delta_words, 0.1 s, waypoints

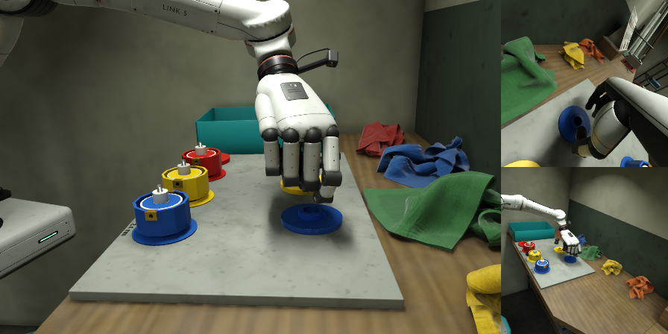R 81 237 575, -1 100 0, 24 0 -97, 28, tips 23 32 155, 23 101 156, 9 62 105, -14 57 94, -30 55 85. Base. Camera 1095, -2 30 95, 100 5 0

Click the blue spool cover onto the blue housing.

R right 1 down 1 away 1 tipnear 1 ccw 1 tipright 1 close 1t500500500i500500500m500500500r500500499l500500500 B500500500
